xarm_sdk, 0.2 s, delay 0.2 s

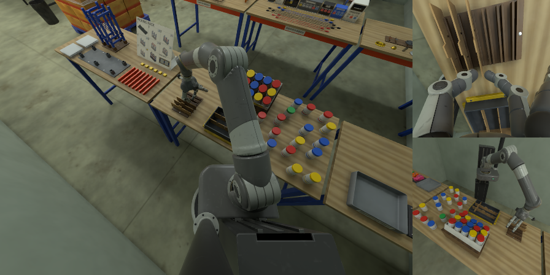R 689 264 109, -1 -1 -100, 69 -73 1, 12, tips 0 -18 176, 30 125 157, 0 17 178, -30 125 156. Base. Camera 3 157 858, 45 0 -89, 0 -100 0
arm.set_servo_cartesian([688.5, 263.7, 108.7, 179.7, 0.7, 43.5])
arm.set_gripper_position(65)
arm.move_thumb(0.0, -18.3, 176.2)
arm.move_index(30.3, 124.9, 156.7)
arm.move_middle(0.0, 16.6, 178.3)
arm.move_ring(-30.3, 125.1, 156.5)
base.move(0.0, 0.0, 0.0)

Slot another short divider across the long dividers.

arm.set_servo_cartesian([715.6, 305.6, 101.4, 180.3, 0.3, 55.8])
arm.move_thumb(0.0, -18.2, 176.3)
arm.move_index(30.3, 125.0, 156.7)
arm.move_middle(0.0, 16.7, 178.2)
arm.move_ring(-30.3, 125.0, 156.6)
